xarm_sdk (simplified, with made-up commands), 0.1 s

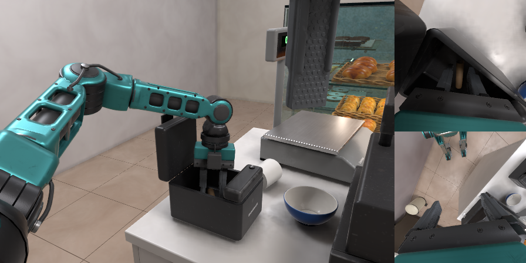R 346 20 417, 0 0 -100, 0 100 0, 94. L 398 522 54, -8 -8 -99, 96 -28 -6, 35. Camera 220 -125 472, 20 91 -36, 97 -23 -3
right.set_servo_cartesian([346.0, 19.7, 417.5, 179.9, 0.1, -180.0])
right.set_gripper_position(850)
left.set_servo_cartesian([398.1, 522.2, 54.2, -176.6, 5.5, 74.2])
left.set_gripper_position(317)

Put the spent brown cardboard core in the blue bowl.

right.set_servo_cartesian([346.0, 19.6, 417.5, 179.9, 0.0, -180.0])
left.set_servo_cartesian([397.8, 521.2, 49.8, -176.7, 5.0, 74.2])
left.set_gripper_position(280)
